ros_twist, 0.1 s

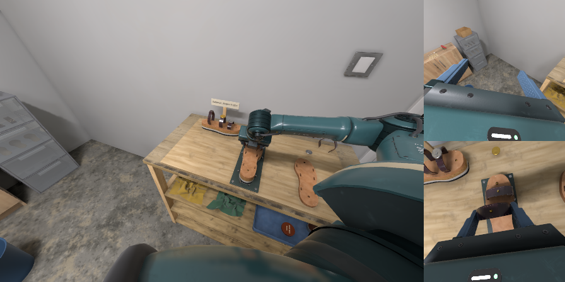R 444 -390 926, 40 -37 -84, -70 -71 -1, 69. L 399 417 1234, 95 11 -29, -1 -92 -39, 110. Base. Head -26 40. Camera 106 -37 1324, 69 -33 -64, -43 -90 0

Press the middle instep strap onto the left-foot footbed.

right_twist: {linear: {x: -0.012, y: -0.001, z: -0.080}, angular: {x: 0.01, y: 0.02, z: -0.07}}
right_gripper: {position: 0.059}
left_twist: {linear: {x: 0.000, y: 0.000, z: 0.000}, angular: {x: 0.00, y: 0.00, z: 0.00}}
left_gripper: {position: 0.110}
cmd_vel: {linear: {x: 0.000, y: 0.000}, angular: {z: 0.00}}
head: {pan: 0.00, tilt: 0.00}
